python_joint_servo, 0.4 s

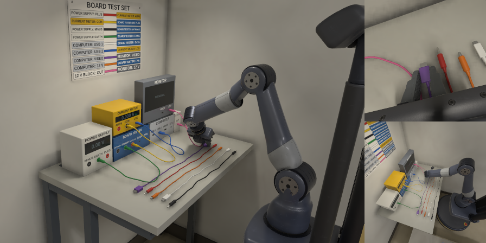R joints 8 35 87 -48 62 107, 509 -210 16, -1 -66 -75, -100 1 0, 19. Torso joints 275. Base. Camera -85 1008 569, 49 -81 -32, -85 -53 6
arm.servo_j([0.138, 0.608, 1.516, -0.839, 1.086, 1.874])
arm.gripper.move(0.019)
torso.move(0.275)
base.move(0.000, 0.000, 0.000)

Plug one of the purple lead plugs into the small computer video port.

arm.servo_j([0.139, 0.546, 1.509, -0.822, 1.094, 1.773])
arm.gripper.move(0.000)
